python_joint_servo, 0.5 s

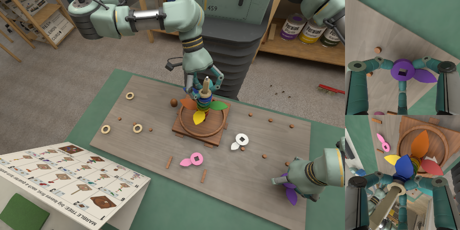R joints 92 23 -90 136 -145 93 102, 401 23 198, 36 37 -86, -92 30 -26, 33, tips 0 -30 133, 12 7 126, -25 16 133. L joints 66 49 -70 79 -140 108 50, 549 373 41, 0 1 -100, 54 84 1, 44, tips 0 31 135, 26 -14 132, -26 -15 132. Torso joints 407. Base. Camera 734 94 684, -40 -25 -88, -37 92 -10
right.servo_j([1.608, 0.408, -1.570, 2.365, -2.531, 1.619, 1.789])
right.gripper.move(0.033)
right.move_thumb(0.000, -0.030, 0.133)
right.move_index(0.012, 0.007, 0.126)
right.move_middle(-0.025, 0.016, 0.133)
left.servo_j([1.154, 0.851, -1.218, 1.373, -2.449, 1.877, 0.878])
left.gripper.move(0.044)
left.move_thumb(0.000, 0.031, 0.135)
left.move_index(0.026, -0.014, 0.132)
left.move_middle(-0.026, -0.015, 0.132)
torso.move(0.407)
base.move(0.000, 0.000, 0.000)

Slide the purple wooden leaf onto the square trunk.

right.servo_j([1.645, 0.479, -1.532, 2.444, -2.461, 1.646, 1.776])
right.gripper.move(0.045)
right.move_thumb(0.000, -0.033, 0.136)
right.move_index(0.023, 0.013, 0.130)
right.move_middle(-0.030, 0.018, 0.135)
left.servo_j([1.326, 0.816, -1.233, 1.729, -2.481, 2.184, 1.041])
left.gripper.move(0.029)
left.move_thumb(0.000, 0.023, 0.130)
left.move_index(0.015, -0.009, 0.127)
left.move_middle(-0.017, -0.009, 0.128)
